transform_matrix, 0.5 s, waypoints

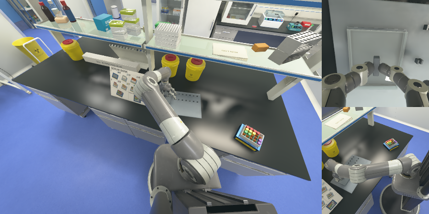R 708 83 56, -1 -4 -100, -19 -98 4, 6, tips 0 -14 175, 30 107 170, 0 15 177, -30 106 171. Base. Camera 11 154 892, 55 -2 -83, -4 -100 0
matrix: 0.982 -0.188 -0.008 0.708 -0.188 -0.981 -0.043 0.083 0.000 0.044 -0.999 0.056; gripper: 0.006; thumb: 0.000 -0.014 0.175; index: 0.030 0.107 0.170; middle: 0.000 0.015 0.177; ring: -0.030 0.106 0.171
base: 0.000 0.000 0.000

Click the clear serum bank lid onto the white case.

matrix: 0.983 -0.183 -0.006 0.703 -0.183 -0.982 -0.043 0.077 0.002 0.044 -0.999 0.110; gripper: 0.000; thumb: 0.000 0.004 0.167; index: 0.030 0.100 0.175; middle: 0.000 -0.012 0.164; ring: -0.030 0.099 0.175
